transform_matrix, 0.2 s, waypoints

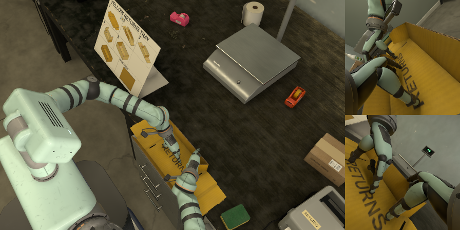R 501 -63 835, 35 28 -89, 79 41 45, 60, tips 12 -9 104, 12 89 103, 5 37 62. L 452 24 811, 1 0 -100, -12 99 0, 60, tips 13 10 102, 13 -88 104, 5 -37 63. Base. Camera 87 -472 2062, 32 44 -84, 81 -59 0
right matrix: -0.495 0.794 0.353 0.501 0.865 0.412 0.285 -0.063 0.080 0.447 -0.891 0.835; gripper: 0.060; thumb: 0.012 -0.009 0.104; index: 0.012 0.089 0.103; middle: 0.005 0.037 0.062
left matrix: -0.992 -0.123 0.012 0.452 -0.123 0.992 -0.002 0.024 -0.011 -0.004 -1.000 0.811; gripper: 0.060; thumb: 0.013 0.010 0.102; index: 0.013 -0.088 0.104; middle: 0.005 -0.037 0.063
base: 0.000 0.000 0.000

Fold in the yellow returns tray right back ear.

right matrix: -0.500 0.793 0.348 0.501 0.862 0.417 0.287 -0.064 0.083 0.443 -0.893 0.823; gripper: 0.067; thumb: 0.013 -0.024 0.097; index: 0.015 0.075 0.107; middle: 0.005 0.039 0.065
left matrix: -0.992 -0.125 0.007 0.450 -0.125 0.992 -0.002 0.027 -0.007 -0.003 -1.000 0.800; gripper: 0.046; thumb: 0.013 0.006 0.103; index: 0.016 -0.074 0.107
base: 0.000 -0.001 0.001
